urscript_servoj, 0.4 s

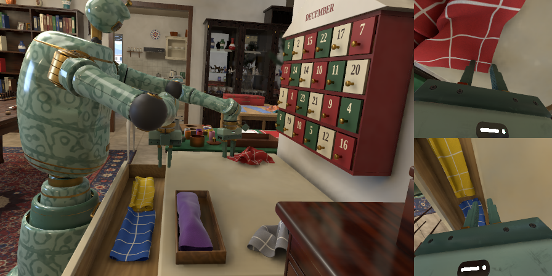R joints 85 42 -90 130 105 -109 33, 397 -142 794, 1 -1 -100, 100 1 1, 20. L joints 91 9 -89 41 112 -92 0, 680 117 762, 1 -6 -100, -87 -50 2, 34. Torso joints 224. Base. Camera 413 -1162 1118, 12 97 -21, 99 -11 6
servoj([1.4761, 0.7275, -1.5733, 2.2627, 1.8291, -1.8994, 0.5696]) # right
rq_move(209) # right
servoj([1.5832, 0.1510, -1.5545, 0.7215, 1.9486, -1.6006, -0.0021]) # left
rq_move(176) # left
set_torso([0.224])
set_base([0.000, 0.000, 0.0000])

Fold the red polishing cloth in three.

servoj([1.4769, 0.7268, -1.5729, 2.2614, 1.8305, -1.8997, 0.5690]) # right
servoj([1.5791, 0.1457, -1.5521, 0.7104, 1.9513, -1.6010, -0.0099]) # left
rq_move(211) # left
set_base([0.000, 0.000, 0.0001])
